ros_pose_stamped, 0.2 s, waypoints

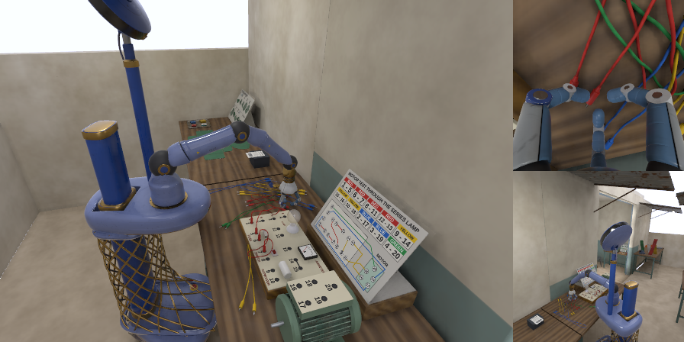R 597 233 13, 0 0 -100, 61 80 0, 29, tips 0 -22 133, 19 11 133, -20 12 133. Base. Camera 472 -1036 909, -3 88 -48, 100 3 1
pose: {position: {x: 0.5971, y: 0.2328, z: 0.0134}, orientation: {x: 0.320, y: 0.947, z: -0.001, w: 0.001}}
gripper: {position: 0.0289}
thumb: {thumb_x: 0.0000, thumb_y: -0.0223, thumb_z: 0.1329}
index: {index_x: 0.0194, index_y: 0.0109, index_z: 0.1326}
middle: {middle_x: -0.0197, middle_y: 0.0116, middle_z: 0.1330}
base: {forward: 0.0000, left: 0.0000, turn_left: 0.000}

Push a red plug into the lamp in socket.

pose: {position: {x: 0.5950, y: 0.2329, z: 0.0015}, orientation: {x: 0.315, y: 0.949, z: -0.001, w: 0.000}}
gripper: {position: 0.0291}
index: {index_x: 0.0196, index_y: 0.0110, index_z: 0.1327}
middle: {middle_x: -0.0198, middle_y: 0.0118, middle_z: 0.1328}
